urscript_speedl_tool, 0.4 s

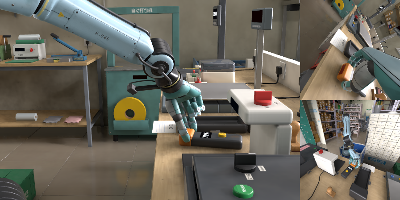R 102 314 911, 32 94 -8, 26 0 97, 59, tips 18 16 148, 28 92 149, 7 93 149, -11 48 76, -25 47 69. Camera 1229, -1 23 97, 100 2 0

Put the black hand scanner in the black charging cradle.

speedl(in_tool([-0.007, 0.000, -0.021, 0.00, 0.00, 0.00]), a=5)
rq_move(159)
set_thumb([0.003, 0.013, -0.005])
set_index([-0.003, -0.012, -0.002])
set_middle([0.001, -0.016, -0.004])
set_ring([0.000, 0.001, -0.006])
set_little([0.001, 0.003, -0.010])
